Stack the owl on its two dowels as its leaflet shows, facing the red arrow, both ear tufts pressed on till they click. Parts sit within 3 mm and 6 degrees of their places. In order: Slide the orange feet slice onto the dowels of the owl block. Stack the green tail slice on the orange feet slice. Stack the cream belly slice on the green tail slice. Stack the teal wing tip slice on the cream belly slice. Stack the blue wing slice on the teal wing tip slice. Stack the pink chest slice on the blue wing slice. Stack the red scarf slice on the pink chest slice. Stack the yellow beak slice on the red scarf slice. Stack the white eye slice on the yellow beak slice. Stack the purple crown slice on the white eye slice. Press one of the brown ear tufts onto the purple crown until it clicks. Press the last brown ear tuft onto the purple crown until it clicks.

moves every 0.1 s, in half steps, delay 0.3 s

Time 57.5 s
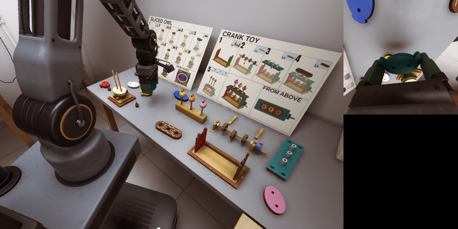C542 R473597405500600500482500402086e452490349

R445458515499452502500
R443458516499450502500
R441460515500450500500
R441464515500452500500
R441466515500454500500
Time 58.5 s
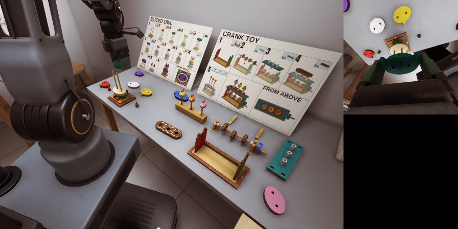C542 R444576413500600500565500424086e440485339

R492500502
hold
hold
hold
hold
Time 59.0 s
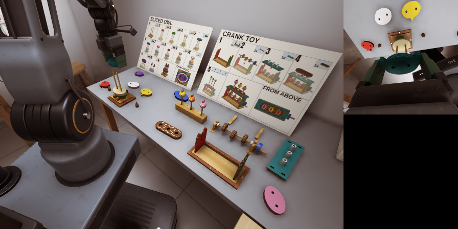C542 R439575414500600500574500433086e439485340

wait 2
R492514490500498500500
R483528482
R486530484
R493522493
R499516497
R500510500
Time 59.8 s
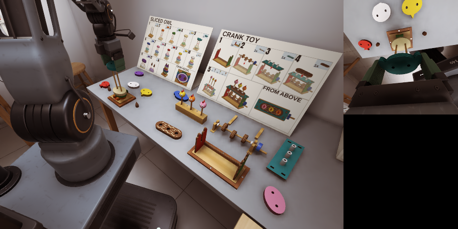C542 R437579412500600500575500434086e438485340

R500508500
R500508500
R500506500
hold
hold
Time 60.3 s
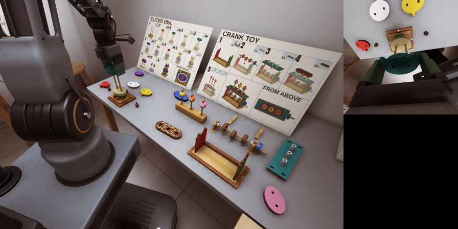C542 R436583411500600500575500434086e438486341

R500532500498500503500
R501560498493500507500
R501548498484500514500
R498514499477500521500
R498498499472500525500
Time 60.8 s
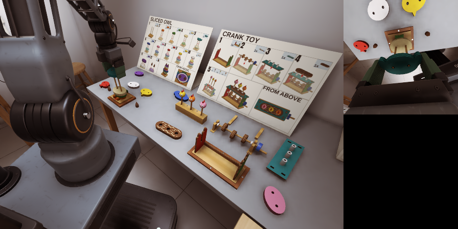C542 R436588411498600498575500433086e438486343

R500498500471500524500
R498498499472500525500
R498498499471500527500
R500498500470500526500
R500500500473500523500
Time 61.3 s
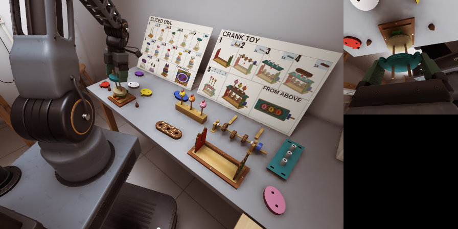C542 R436591411479595477575500433086e441492354

R500506500490500508500
R498514499506500494500
R499532497510500492500
R501548498
R500552500
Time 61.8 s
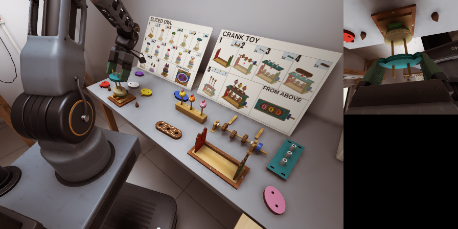C542 R436590411465585461575500433086e445498363

R498548499
R500534500
R500518500
hold
hold
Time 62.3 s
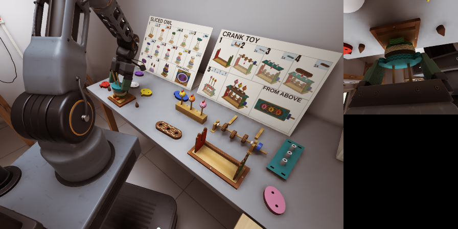C542 R436602411467587464575500433086e445501367

hold
R501500498500500500508
hold
R500500500
hold
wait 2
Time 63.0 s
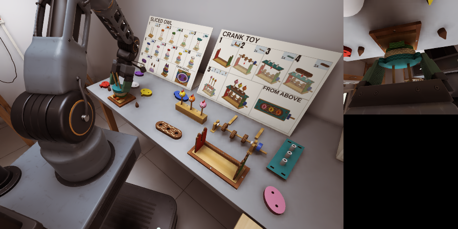C542 R436604411467587464575500433088e445502368

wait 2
R512476507502500497500
R530454516507502493500
R564462522515506488500
R594486519518508483500
R608504512519508481500
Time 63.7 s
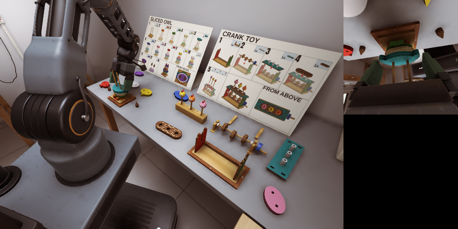C542 R438600412469588465575500433094e445502367

R609514503518506483500
R611522497515506484500
R610526494514506485500
R607528492514506485500
R610528491512506484500
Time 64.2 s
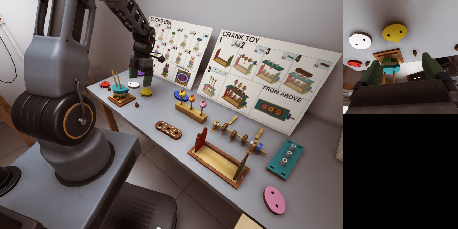C542 R464599415481596481570500429094e453498361

R610528491512504484500
R607526492512504484500
R597526493511504486500
R580522494510504488500
R547512497
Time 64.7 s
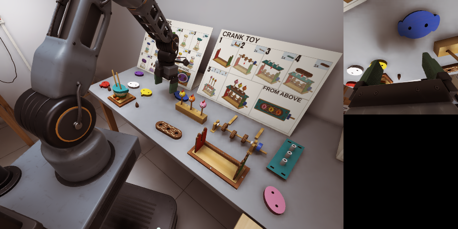C542 R493606413493600494566500425094e464501360

R518504497502502497500
hold
hold
hold
hold
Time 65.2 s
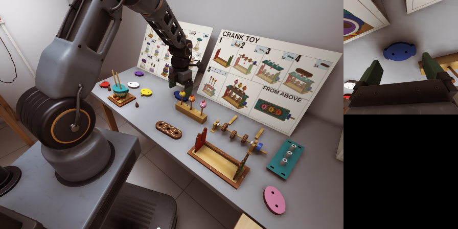C542 R507610412500600500564500423094e471504360

hold
R497520501
R496538502
R499542502
R500532500
R500520500
R500512500
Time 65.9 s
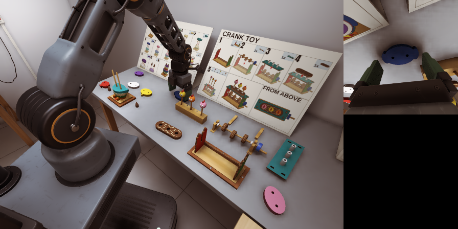C542 R506615412500600500564500423094e472506361

hold
R500502500
R500500500500500500489
hold
hold
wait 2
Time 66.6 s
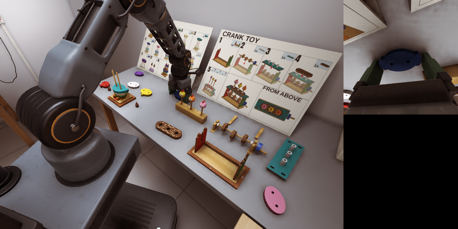C542 R506619412500600500564500423094e473509364

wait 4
R500500500500500500497
hold
hold
R497466501
R493432500
R474412500
R451414500500498500500
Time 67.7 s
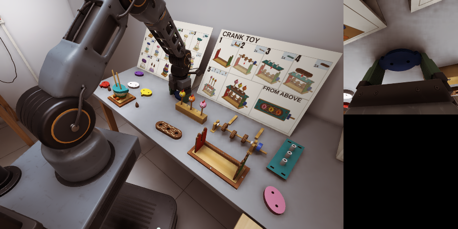C542 R506619412500600500564500423085e473509363

R431422501500494500500
R416432499500494500500
R406446500500494500500
R398456500499494502500
R394462499499494502500
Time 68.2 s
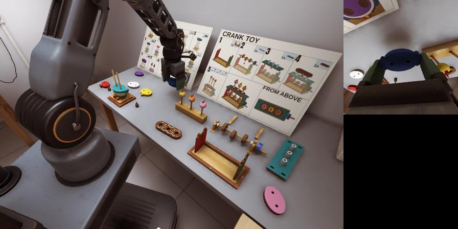C542 R497598412500600500565500424085e463497355

R396466500500494500500
R394466499500494500500
R394468499499494502500
R394468499499494502500
R397468499499494502500
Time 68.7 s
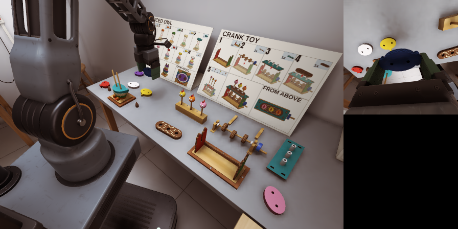C542 R470586412501600500569500428085e449488346

R415474501
R438482501499496502500
R458488502
R472492499
R486496500
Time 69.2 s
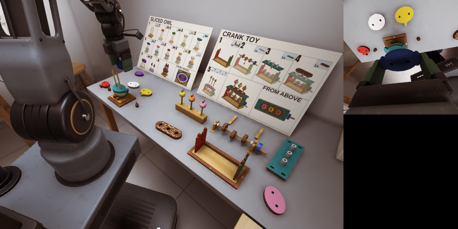C542 R444578412501600500573500431085e440485339

hold
hold
R500500500
hold
hold
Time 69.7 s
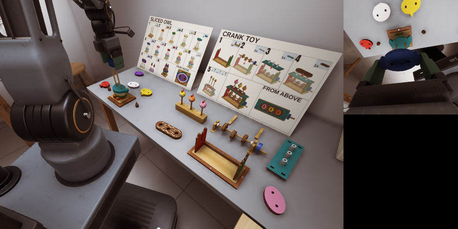C542 R437576412500600500574500432085e438485338

hold
R492512490
R485526483
R486528484
R494522491
R498516496
R500510500
R500508500
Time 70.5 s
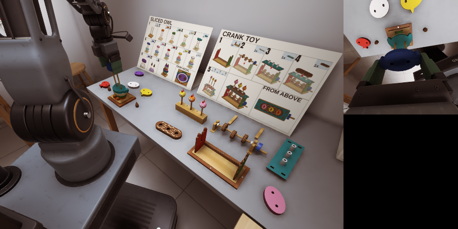C542 R435580409500600500574500432085e438485338

R500508500
R500506500
hold
hold
hold
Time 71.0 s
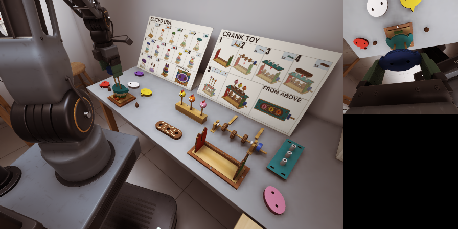C542 R434583409500600500574500432085e438485340

hold
R500514500498500503500
R500526500494500506500
R500526500484500514500
R500518500476500523500
R501516498471500527500
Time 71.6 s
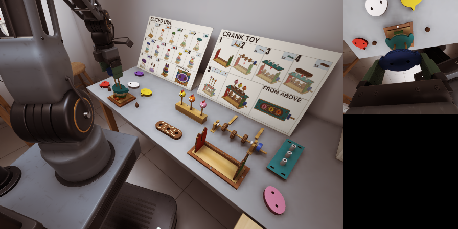C542 R434585409498600499573500432085e438486341

R499520497469500527500
R498520499469500527500
R499518497471500527500
R499518497471500527500
R500516500470500529500
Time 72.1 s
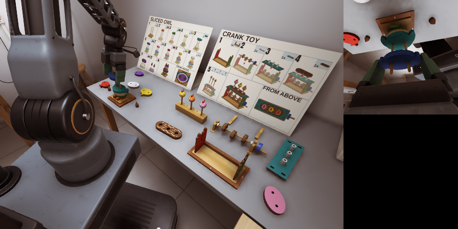C542 R434590409478594475574500432085e441491352

R500518500469502527500
R500520500473502523500
R501524498490500508500
R501528498506500494500
R499522497510500492500
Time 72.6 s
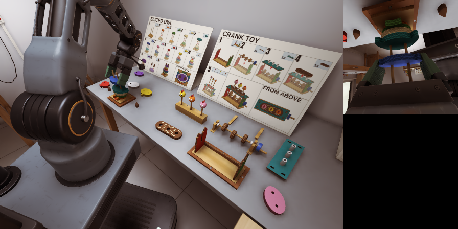C542 R434594409456576452574500432085e446501367

R500514500
hold
hold
R500500500
hold
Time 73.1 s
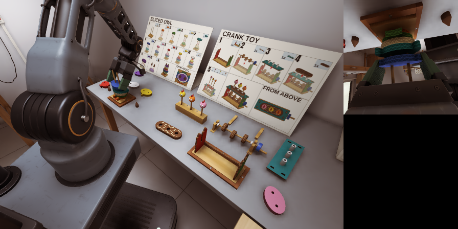C542 R434599409457577454574501433085e447504369

R500500500498500499509
hold
R500500500500500500500
hold
hold
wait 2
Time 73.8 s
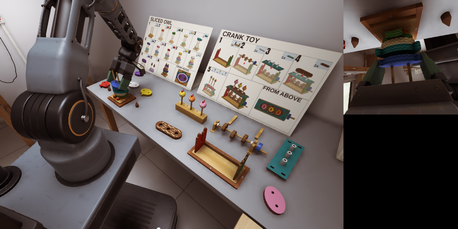C542 R434599409457577453574500433085e447505370

hold
R505468503
R513432506
R529412502501502498500
R546412494502504497490
R564424474505506496500
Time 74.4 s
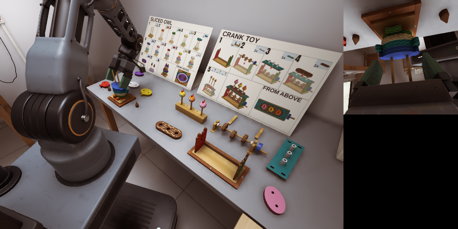C542 R435595409457577453574500432094e447504369

R577444454505508496500
R582466438505510496500
R581484431504510493500
R580496425504510493500
R580504423504512493500
